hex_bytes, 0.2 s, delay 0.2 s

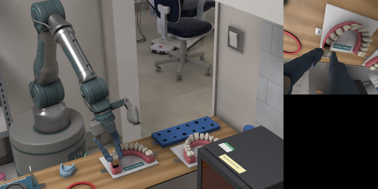R -123 890 1267, 27 94 -21, 89 -16 42, 25. Camera 958, -2 46 89, 100 4 0

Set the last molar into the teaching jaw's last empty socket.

80280D7FC800800800FEB
